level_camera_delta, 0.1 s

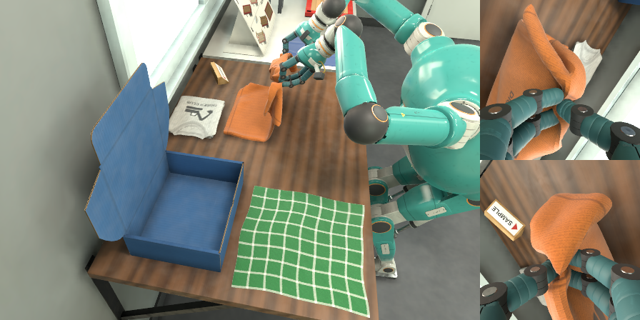R 177 661 1158, -54 84 10, 68 50 -54, 0, tips 0 -7 143, 12 8 145, -12 8 144. L 139 604 923, -64 76 14, -76 -59 -25, 0, tips 0 5 142, 12 -5 144, -12 -6 144. Base. Camera 825, 1 72 70, 100 -1 0

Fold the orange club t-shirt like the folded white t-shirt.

R512514498499501494500t500525484i500480489m500480489 L512514497499500494500t500476484i500518490m500521489 B500500500
